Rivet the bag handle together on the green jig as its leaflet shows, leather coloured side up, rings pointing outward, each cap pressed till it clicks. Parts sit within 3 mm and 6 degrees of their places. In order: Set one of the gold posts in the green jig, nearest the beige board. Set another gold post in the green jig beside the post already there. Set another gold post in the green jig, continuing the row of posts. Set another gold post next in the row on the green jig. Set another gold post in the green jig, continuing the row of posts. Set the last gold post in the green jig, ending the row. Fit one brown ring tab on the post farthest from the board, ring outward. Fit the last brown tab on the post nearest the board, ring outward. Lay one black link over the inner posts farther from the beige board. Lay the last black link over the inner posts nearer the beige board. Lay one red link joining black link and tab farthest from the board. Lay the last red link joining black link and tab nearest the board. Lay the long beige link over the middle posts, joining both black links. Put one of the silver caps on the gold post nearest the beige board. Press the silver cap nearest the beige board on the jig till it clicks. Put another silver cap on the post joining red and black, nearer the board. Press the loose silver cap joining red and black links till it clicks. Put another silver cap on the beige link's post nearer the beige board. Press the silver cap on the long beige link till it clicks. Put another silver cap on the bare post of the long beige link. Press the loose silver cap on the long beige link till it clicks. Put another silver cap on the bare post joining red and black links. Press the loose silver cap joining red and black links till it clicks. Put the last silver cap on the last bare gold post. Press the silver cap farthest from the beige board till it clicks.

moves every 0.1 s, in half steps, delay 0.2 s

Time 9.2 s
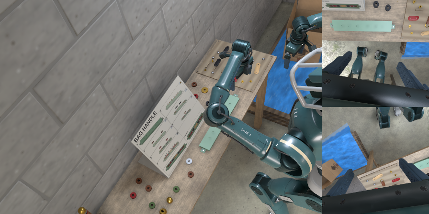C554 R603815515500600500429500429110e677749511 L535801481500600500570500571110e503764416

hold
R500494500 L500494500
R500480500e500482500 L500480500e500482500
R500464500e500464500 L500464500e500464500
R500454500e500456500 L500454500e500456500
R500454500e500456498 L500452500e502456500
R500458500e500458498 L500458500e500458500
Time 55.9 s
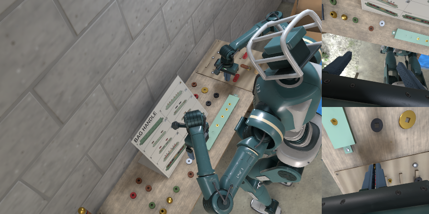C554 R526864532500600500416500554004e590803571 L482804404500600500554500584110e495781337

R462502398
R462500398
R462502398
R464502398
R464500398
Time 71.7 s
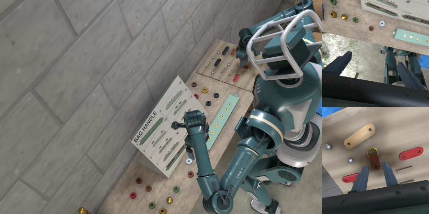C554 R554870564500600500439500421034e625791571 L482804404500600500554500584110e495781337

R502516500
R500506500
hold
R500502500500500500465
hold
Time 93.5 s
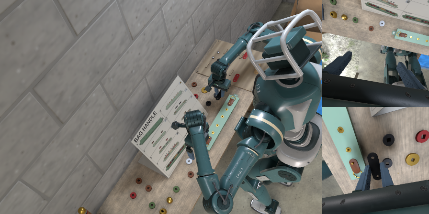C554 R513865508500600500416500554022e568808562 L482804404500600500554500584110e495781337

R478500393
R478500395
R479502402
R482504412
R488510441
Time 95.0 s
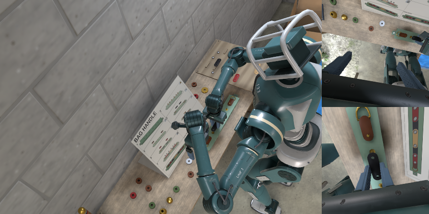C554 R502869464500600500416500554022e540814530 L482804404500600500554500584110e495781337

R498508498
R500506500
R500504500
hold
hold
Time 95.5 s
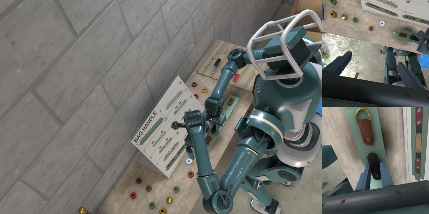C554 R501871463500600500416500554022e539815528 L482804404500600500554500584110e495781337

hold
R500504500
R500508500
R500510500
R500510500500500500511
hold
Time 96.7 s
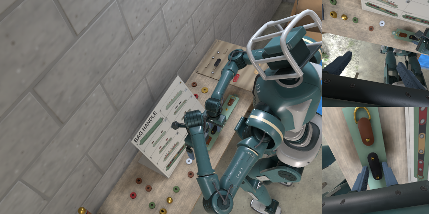C554 R501873463500600500416500554033e540816528 L482804404500600500554500584110e495781337

R504458524
R507470551498500500500
R511486575498498502500
R513496594498498502500
R514498602496498502500
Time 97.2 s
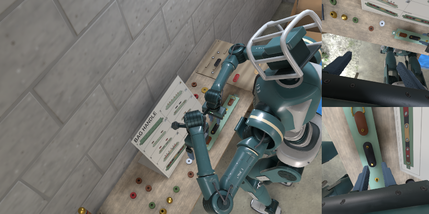C554 R503865474499600499416500554029e543812538 L482805404500600500554500584110e495781337

R514500604496498502500
R514500604498498502500
R516500606498498502500
R514500604496498504500
R514500606496498504500
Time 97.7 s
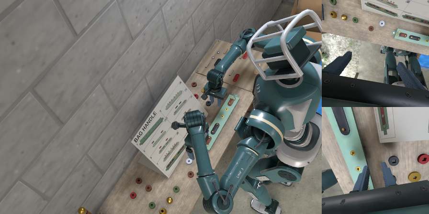C554 R507865502497600496415500552029e562809558 L482804404500600500554500584110e496781337

R514502604496498502500
R514500606498498502500
R514500606498498502500
R514500606498498504500
R514500604496498504500
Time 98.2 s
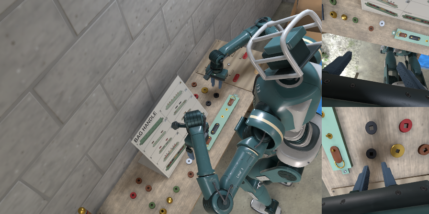C554 R511865532495600492414500550029e582804569 L482804404500600500554500584110e496781337

R514500606496498504500
R514500606498496502500
R514500606498496502500
R512500602498498502500
R513500596
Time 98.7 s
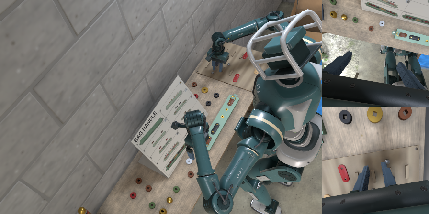C554 R516865560493599488412499548029e594801572 L482804404500600500554500584110e495781337

R510502579500500502500
R507512553
R503518526
R501512508
R500504502
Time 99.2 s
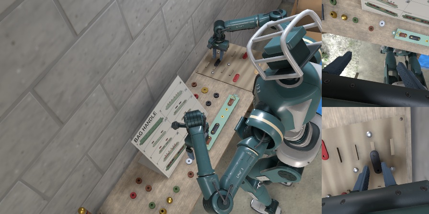C554 R518866578492599487412499548029e596800572 L482804404500600500554500584110e495781337

hold
hold
R498508498
R496516498
R496524496
R498528496
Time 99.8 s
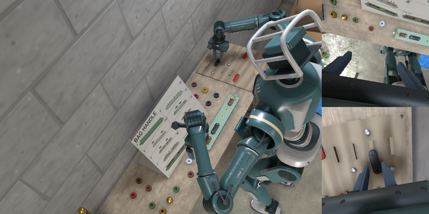C554 R518869578492599487412499548029e595802572 L482804404500600500554500584110e495781337

R498524496500500502500
R498516498
hold
hold
R498500500500500500470
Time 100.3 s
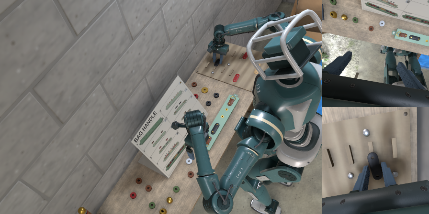C554 R518874578491599487412498548029e595804571 L482804404500600500554500584110e495781337

hold
R500500500
hold
hold
hold
R500488500
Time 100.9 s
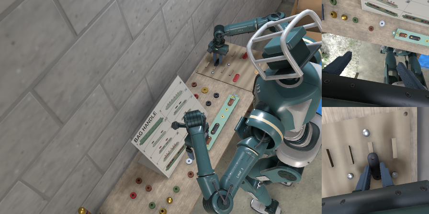C554 R517874578491599487412498548023e594804571 L482804404500600500554500584110e495781337

R500476500
R501462492
R502454480502500498500
R502466458
R502484434502502498500
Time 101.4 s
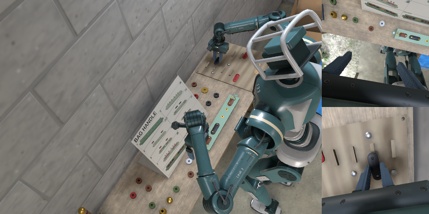C554 R518867576491599488412498548023e596801572 L482804404500600500554500584110e495781337

R502496416502502496500
R503500404503502494500e488500499
R504502398505504494500e482500498
R502500400504504496500
R504500400502502496500
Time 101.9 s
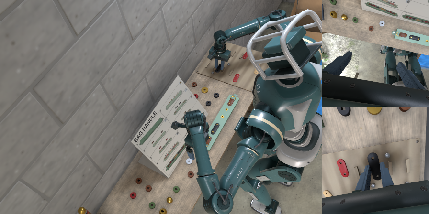C554 R518865553494600492413499550023e594801572 L482804404500600500554500584110e495781337

R504502398502502496500
R504502398504502496500
R504500400504502496500
R502500400504504496500
R502500400504504496500
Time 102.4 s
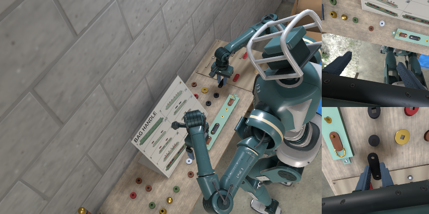C554 R519865525497600496414499552023e583805569 L482804404500600500554500584110e495781337

R504500400504502496500
R504502402502502496500
R503502410502502498500
R502506422
R501512450500500498500
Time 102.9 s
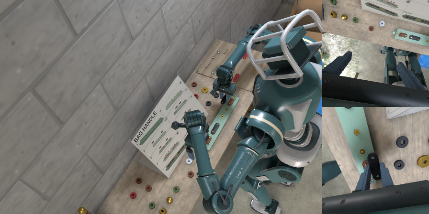C554 R519865498500600500416500554023e564811558 L482804404500600500554500584110e495781337

R500516476
R501510490
hold
hold
hold
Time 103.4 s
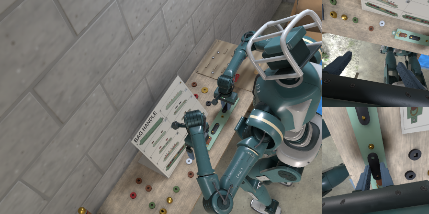C554 R519867491500600500416500554023e560814554 L482804404500600500554500584110e495781337

R495502493
R489506485
R488510481
R490514483
R493514489
R496510496
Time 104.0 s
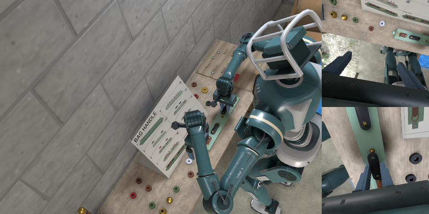C554 R517869488501600500416500554023e557815552 L482804404500600500554500584110e495781337

R498508498
R500506500
R500504500
hold
hold
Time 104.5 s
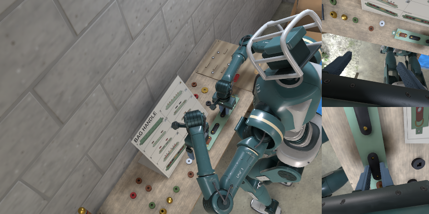C554 R516871486500600500416500554023e557816550 L482804404500600500554500584110e495781337

hold
R500504500
R500508500
R500510500
R500510500500500500511
hold
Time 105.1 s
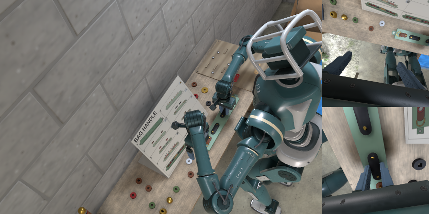C554 R516872486500600500416500554023e557816550 L482804404500600500554500584110e495781337

hold
hold
hold
R500490500
R502478502
R503466506
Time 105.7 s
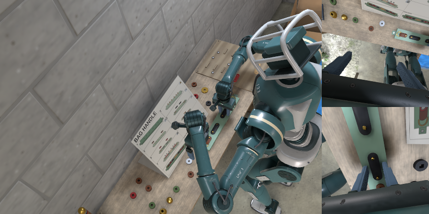C554 R516874486500600500416500554034e557817550 L482804404500600500554500584110e495781337

R506458517
R514468538
R524484561500498500500
R531494577
R534498588
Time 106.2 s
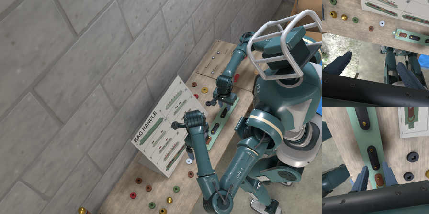C554 R519865492500600500416500554034e562812557 L482805404500600500554500584110e496781337

R535500592500498500500
R537500594
R537502592
R535502592
R535500592500498500500
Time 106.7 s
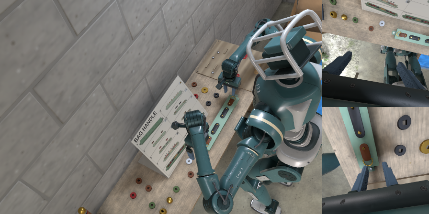C554 R528865514500600500415500552034e581807567 L482804404500600500554500584110e496781337

R535500590
R532502582
R527504569502500500500
R518510546
R508514523
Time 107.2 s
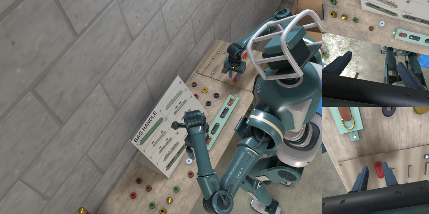C554 R538865541500600500414500552034e607799573 L482804404500600500554500584110e496781337

R503510508
hold
hold
hold
hold
R498512498
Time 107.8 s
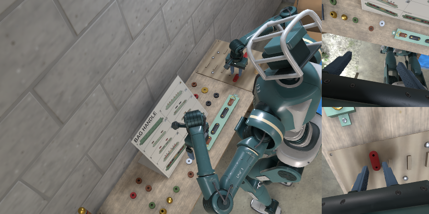C554 R540867545500600500414500551034e609799572 L482804404500600500554500584110e495781337

R498524498
R500532500e494504499
R500536500
R498528502
R500516500
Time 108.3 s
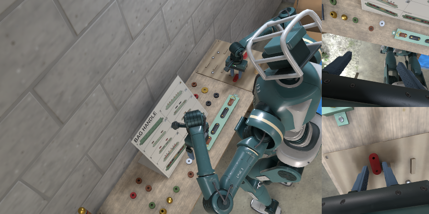C554 R540874545500600500414500551034e608800572 L482804404500600500554500584110e496781337

R500506500
hold
R500502500500502500466
hold
hold
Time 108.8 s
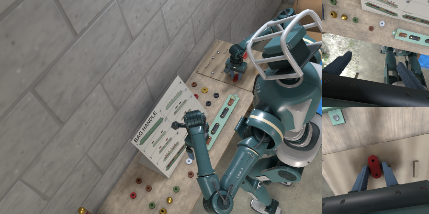C554 R540876545500600500414500552028e607801572 L482804404500600500554500584110e496781337

hold
hold
hold
R500490500
R500478500
R498460496
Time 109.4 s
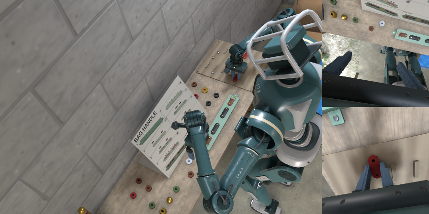C554 R540875545500600500415500552022e608801572 L482805404500600500554500584110e496781337

R495450489
R487460471
R477478450
R467490428
R460498414
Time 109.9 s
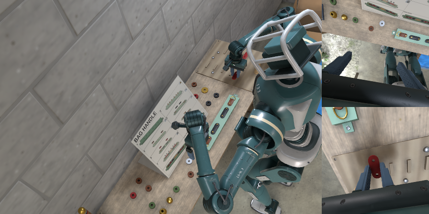C554 R538865540500600500415500552022e606799573 L482804404500600500554500584110e496781337

R457500409
R457500409e406524475
R457500407498502500500e405518469
R457500409e407518461
R456500411e412522453
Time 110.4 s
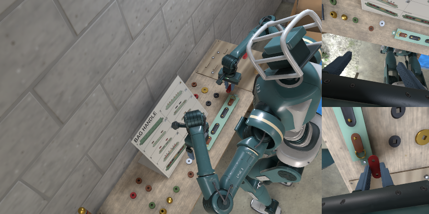C554 R525865514500600500415500553022e579806567 L482805404500600500554500584110e495781337

R457500409
R457500407
R457500409
R457500409500502500500
R457500409
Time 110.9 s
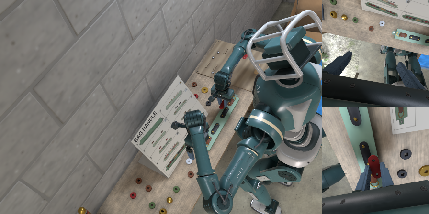C554 R513865489500600500415500553022e555812551 L482804404500600500554500584110e495781337

R457500407
R459500410
R462502418
R467504430
R478510456
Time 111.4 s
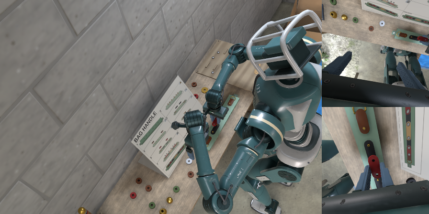C554 R501865465500600501416500554022e538813530 L482804404500600500554500584110e495781337

R488516477
hold
hold
hold
R497502492
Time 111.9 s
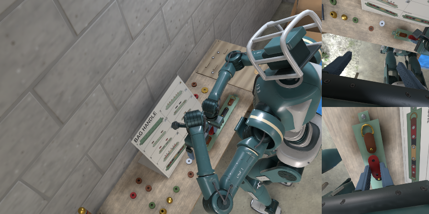C554 R498867458500600500416500554022e536813523 L482804404500600500554500584110e495781337

R491506485
R488512481500502500500
R488516481
R493514487
R496510496
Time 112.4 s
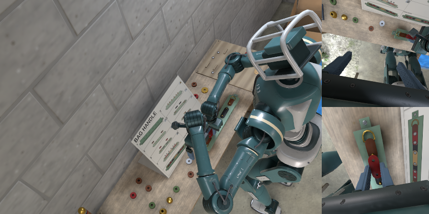C554 R496870455500600500416500555022e535814519 L482804404500600500554500584110e495781337

R498506500
R500506500
R500504500
hold
hold
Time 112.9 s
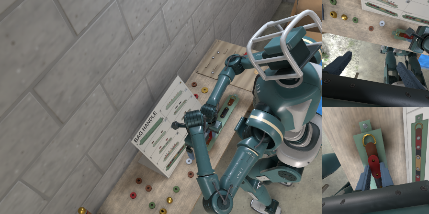C554 R495872454500600500416500555022e535815518 L482804404500600500554500584110e495781337

R500504500
R500508500500500500511
R500508500
hold
hold
R500498500
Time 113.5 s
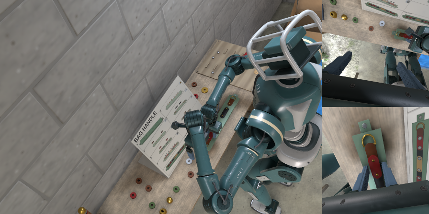C554 R495873454500600500416500555033e535815518 L482804404500600500554500584110e495781337

R500488500
R502476502
R507466511
R512462525
R523474550
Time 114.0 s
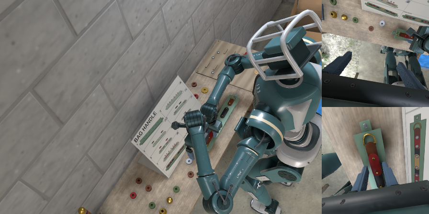C554 R496868455500600500416500555033e534813520 L482804404500600500554500584110e495781337

R535490572e533504570
R542498586e548508583
R545500593
R547500595
R547500593
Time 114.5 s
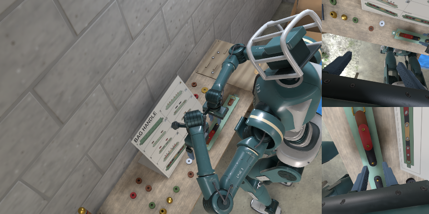C554 R506865475500600500416500555033e544813539 L482804404500600500554500584110e496781337

R547500595500502500500
R545500595
R547500595500502498500
R545502593
R545502593
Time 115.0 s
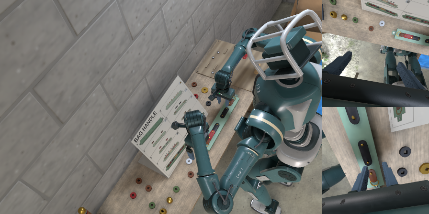C554 R519865500500600499417500556033e566810560 L482804404500600500554500584110e496781337

R547500593
R547500595502502500500
R547500595
R545500595
R545500595
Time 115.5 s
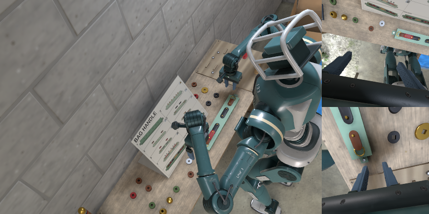C554 R532865526500600500417500556033e592803571 L482804404500600500554500584110e496781337

R545502593500502500500
R547500595
R547500595
R545500595
R543500593500502500500
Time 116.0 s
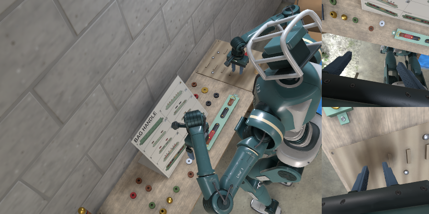C554 R545865552500600500418500557033e616796572 L482804404500600500554500584110e496781337

R545500595
R547500595
R545500593
R540502586
R535504574
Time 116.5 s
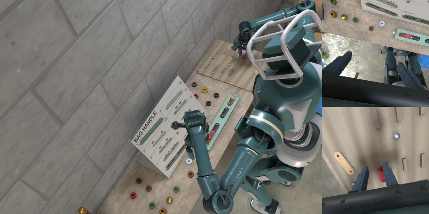C554 R558865578500600499418500558033e630790569 L482804404500600500554500584110e495781337

R523510549
R512514523
R505512509
hold
hold
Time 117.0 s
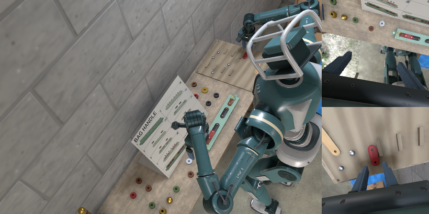C554 R563867590500600499418501558033e632789568 L482804404500600500554500584110e495781337

hold
hold
R498510500
R498522500
R500532500
R500536500
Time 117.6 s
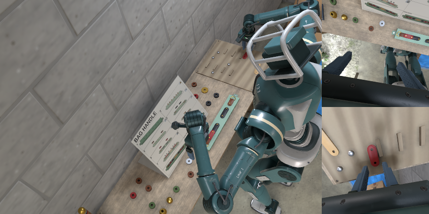C554 R563869590500600500418500558033e631790569 L482804404500600500554500584110e495781337

R500528500
R500516500
R500508500
hold
R500502500500500500466
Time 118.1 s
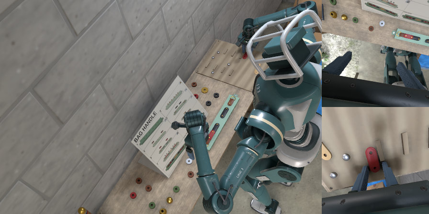C554 R563875590500600500418500558034e629792569 L482804404500600500554500584110e495781337

hold
hold
hold
hold
hold
R500490500
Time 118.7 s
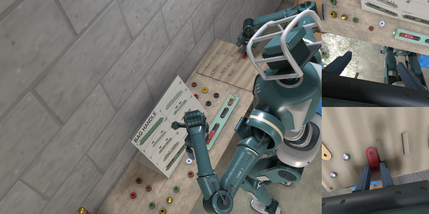C554 R563876590500600500418501558023e629792569 L482805404500600500554500584110e495781337

R500476498
R499456494
R493448485
R484460462
R476480437500498500500
R468494418e485500507
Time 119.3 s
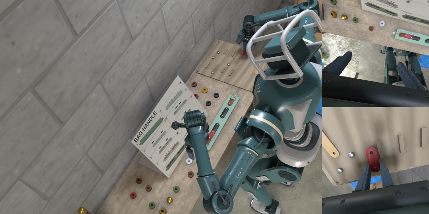C554 R562866587500600500418500558023e632790568 L482804404500600500554500584110e495781337

R461498404
R460500400
R460502398498498500500
R459500402
R460500400500498500500
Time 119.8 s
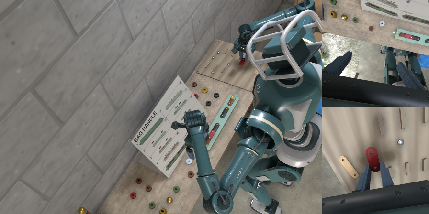C554 R552865563500600500418500557023e624793571 L482804404500600500554500584110e495781337

R462500400500498498500
R460502400e419528506
R459502402498498500500
R459500402
R462500400500498500500
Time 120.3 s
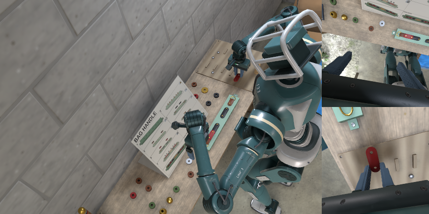C554 R542865538500600500417500556023e608799573 L482804404500600500554500584110e495781337

R461500402
R463502410
R467504422
R479510448
R491516473
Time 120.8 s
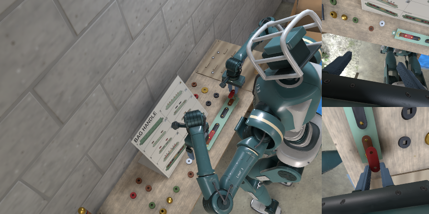C554 R530865509500600500416500554023e577810565 L482804404500600500554500584110e495781337

R497512490
hold
hold
R495502493500498500500
R489504485
